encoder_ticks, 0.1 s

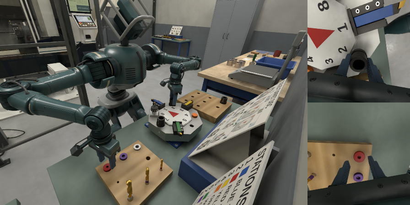R joints 110 89 -117 116 -92 84 -70, 351 -416 872, 0 0 -100, -99 -13 0, 47. L joints 84 35 -83 126 89 -96 -38, 332 94 910, 0 0 -100, -79 62 0, 40. Torso joints 336. Base. Camera 687 -593 1350, -51 69 -51, 79 61 4
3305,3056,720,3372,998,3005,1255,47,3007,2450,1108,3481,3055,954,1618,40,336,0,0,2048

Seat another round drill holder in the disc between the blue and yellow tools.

3305,3056,719,3372,998,3005,1254,47,3005,2450,1107,3481,3053,955,1618,54,336,0,0,2048
